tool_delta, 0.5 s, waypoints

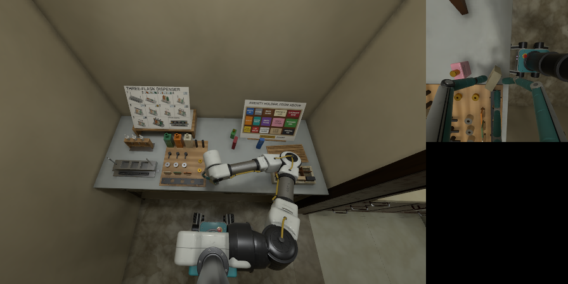R -5 982 304, 0 100 0, -52 0 -86, 36, tips 0 -33 199, 18 10 200, -17 10 200. Base. Camera 1100, 0 87 50, 100 0 0

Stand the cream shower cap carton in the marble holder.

R499501526500500499499t500500500i500500500m499501499 B500500500
